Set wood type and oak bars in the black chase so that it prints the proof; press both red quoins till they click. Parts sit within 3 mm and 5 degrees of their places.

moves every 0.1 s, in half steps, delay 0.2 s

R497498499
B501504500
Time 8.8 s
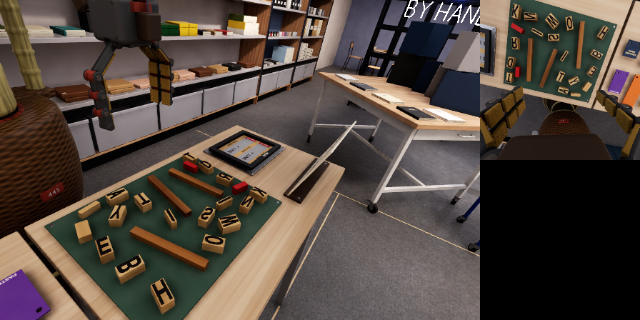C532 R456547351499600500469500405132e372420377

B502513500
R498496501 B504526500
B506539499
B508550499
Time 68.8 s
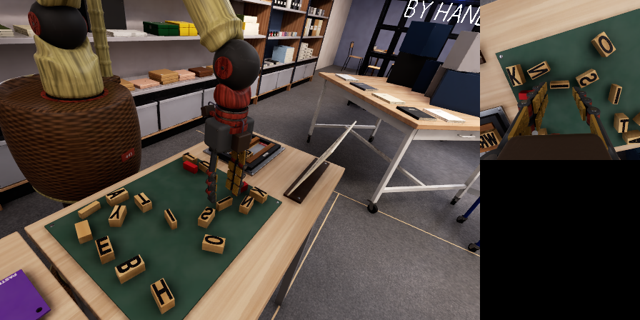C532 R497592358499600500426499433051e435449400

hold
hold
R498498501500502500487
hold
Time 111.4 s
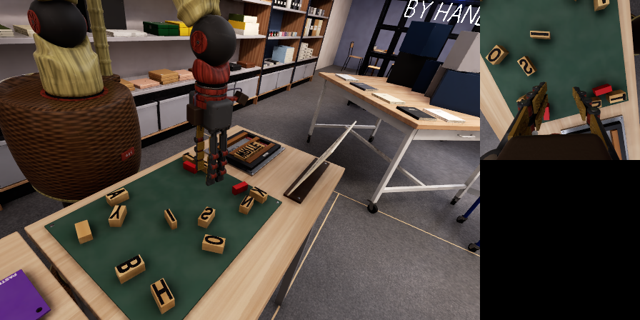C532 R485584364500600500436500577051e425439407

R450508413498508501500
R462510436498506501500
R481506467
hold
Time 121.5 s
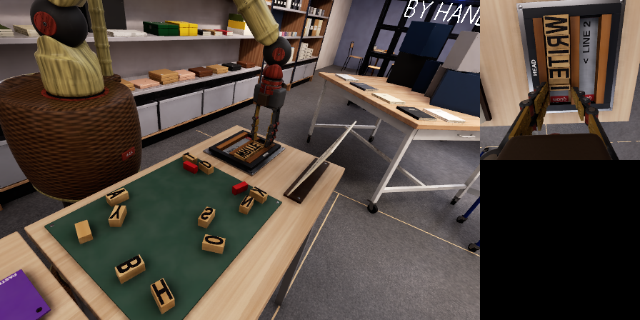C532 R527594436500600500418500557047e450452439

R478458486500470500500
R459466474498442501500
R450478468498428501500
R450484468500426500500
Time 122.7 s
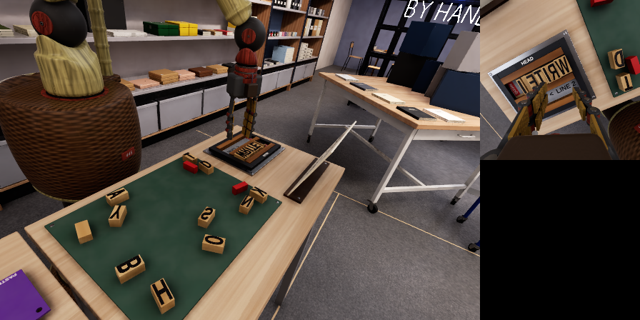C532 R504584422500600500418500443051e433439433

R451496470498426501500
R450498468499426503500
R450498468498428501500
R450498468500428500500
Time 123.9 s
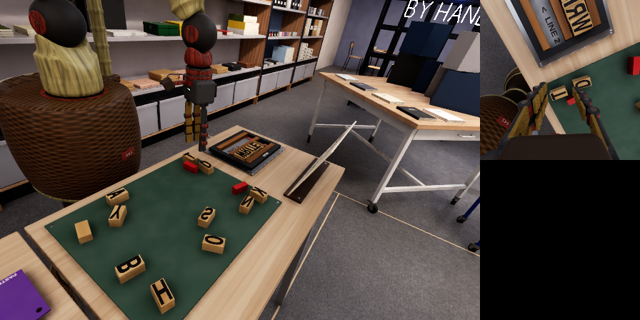C532 R474585403500600500560499420051e416432425

R482506491498476501500
R492500496500492500500
R497498499
hold
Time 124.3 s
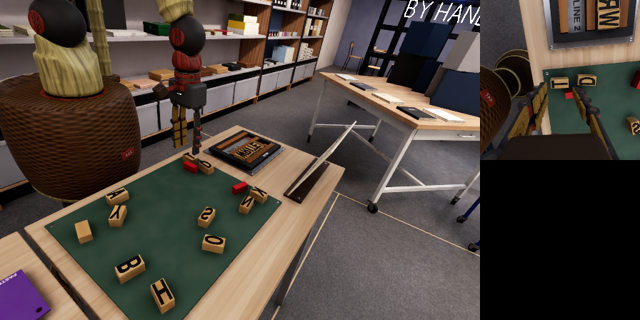C532 R469587400500600500580500439051e414432423

hold
hold
R499512498
R499528498
R497532499
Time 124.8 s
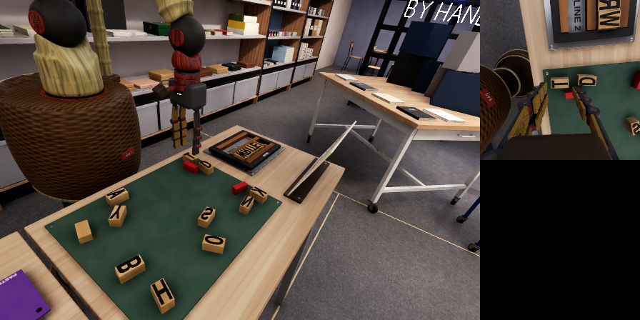C532 R469587400500600500580500440051e414432423

R497524499498500501500
R497512499
R496506501
hold
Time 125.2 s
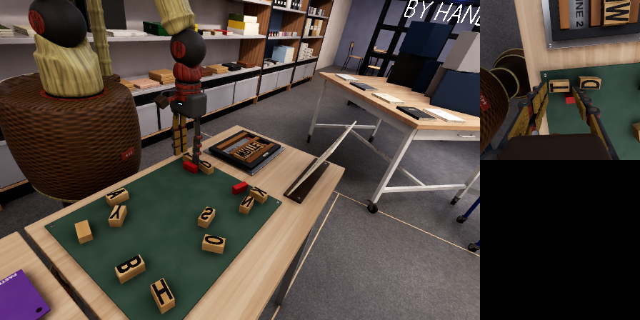C532 R469594400500600499580500440051e418435422

R497500499
R499498498502500499487
hold
hold
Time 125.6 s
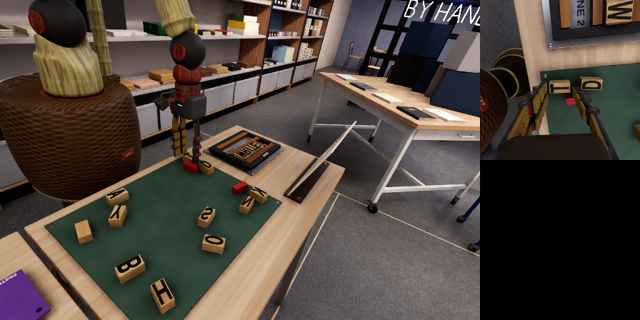C532 R469594400500600499580500440051e419435421

hold
hold
hold
hold
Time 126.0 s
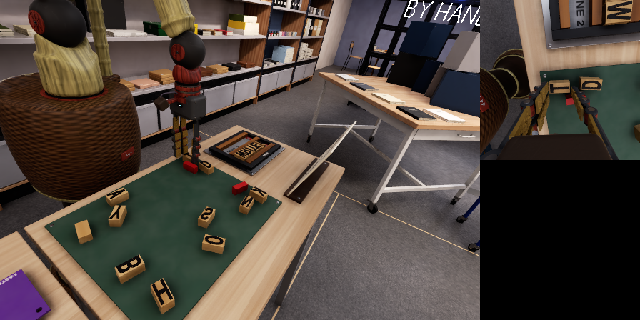C532 R469594400500600500580500440042e419435421

hold
R498480501500500500496
R499462503500504500500
R512452511500522500500
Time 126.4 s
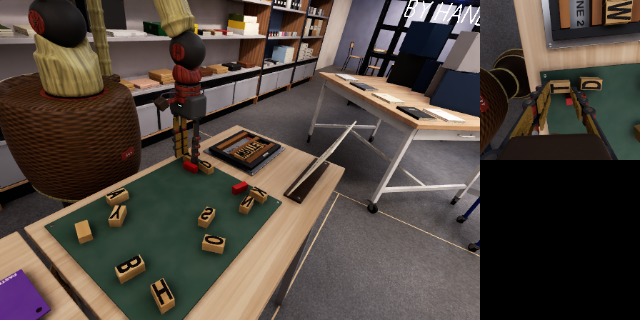C532 R469594400500600500580500440041e419435421

R528454520500544500500
R542468527500562500500
R547482531500570500500
R550490532502574499500
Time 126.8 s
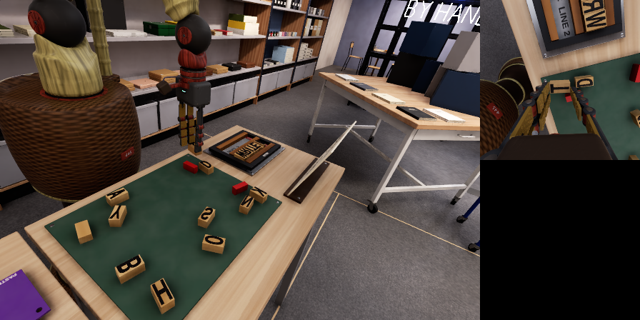C532 R473585403500600499565499424041e415432424

R548490533502576499500
R546492534502576499500
R548492533502574499500
R548494533502574499500
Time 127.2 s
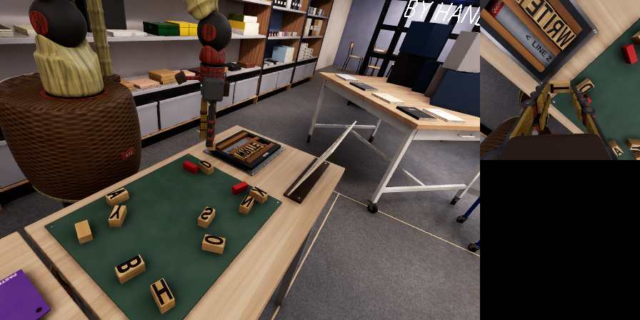C532 R484584410499600499516499401041e420433427

R548494533502576499500
R548496533502576499500
R548496533502576499500
R548496533501576497500
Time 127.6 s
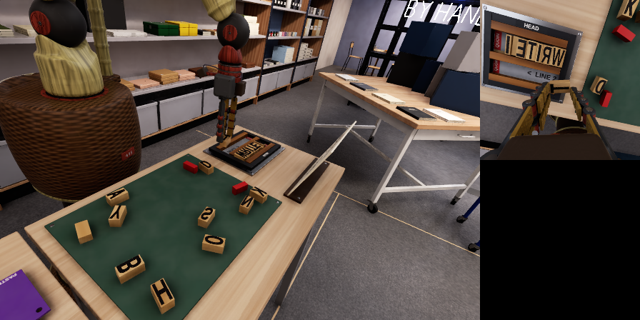C532 R495583417499600500462499407041e426435430

R548496533499576498500
R546496534502574499500
R546498534502574499500
R548500533502576499500
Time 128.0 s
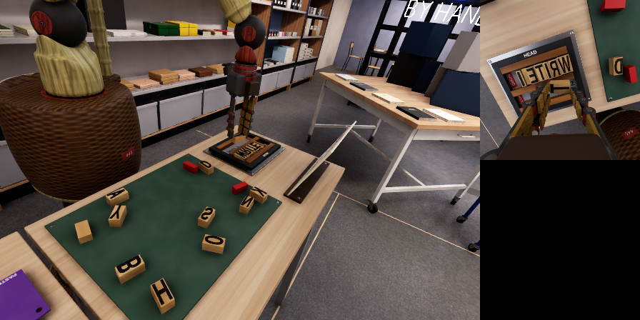C532 R505583424499600499419499441041e432438433

R548500533499576498500
R548502533501574497500
R548502533501574497500
R548504533502576499500
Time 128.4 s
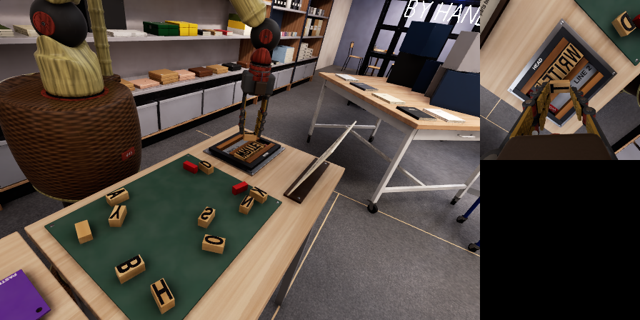C532 R518584432499600499400499498041e440443437

R548506533502574499500
R538512528502562499500
R528512520501546497500
R513506508499524498500
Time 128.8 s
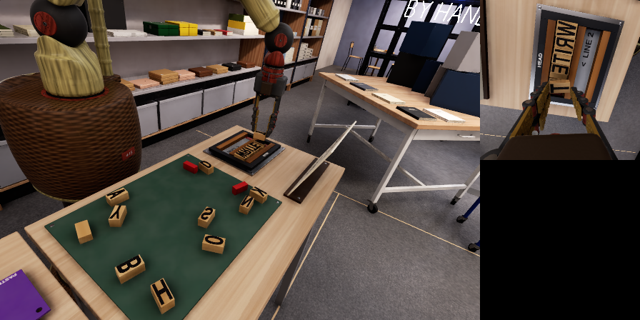C532 R527586439499600500410499544041e446447439

R503498501
hold
R496496498502500499500
hold
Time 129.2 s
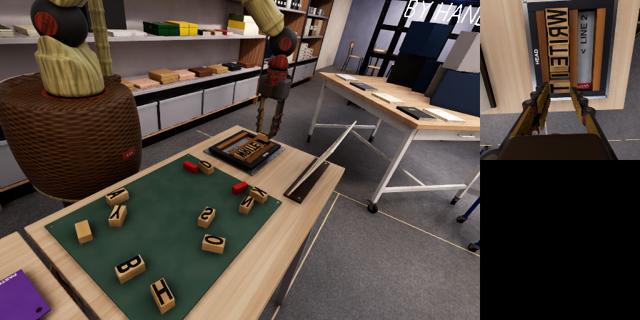C532 R530587441500600500418500557041e449450441

hold
R497498499
R497502499
R497506499
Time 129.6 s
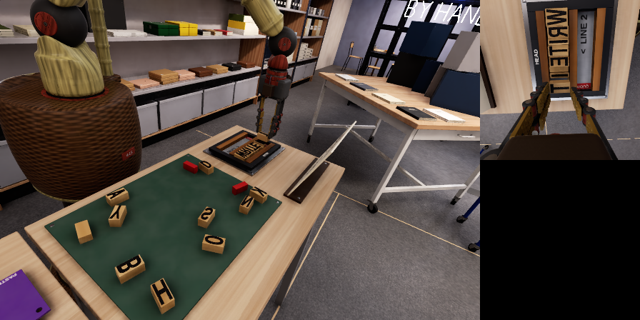C532 R530587440500600500418500557041e449450441

R497508499
R497508499
R496508498
R496508498
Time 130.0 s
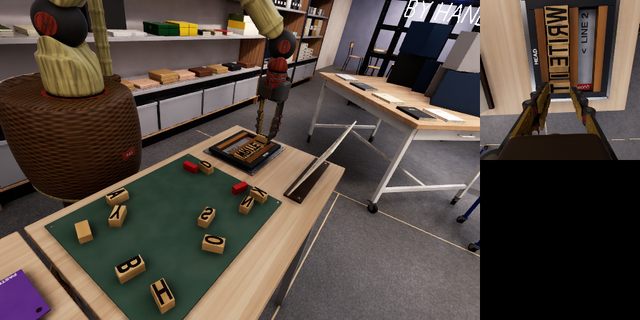C532 R530589441500600500418500557041e450451441

R496508498
R496508498
R498508497
R499508498
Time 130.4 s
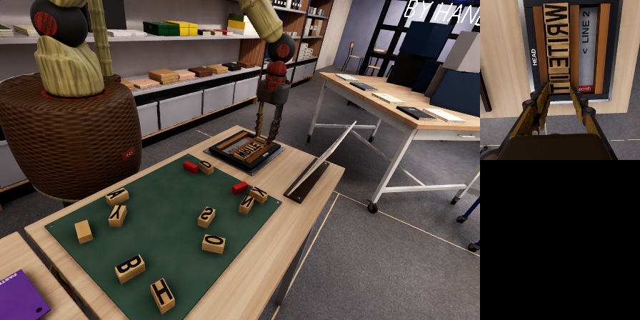C532 R530592440500600500418500557041e451452441

R497506499
hold
R496498498500500500510
R497496499500500500506
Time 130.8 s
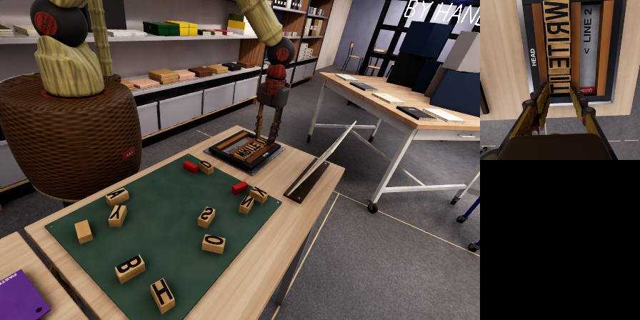C532 R530594440500600500418500557041e452454440

hold
hold
hold
hold
hold
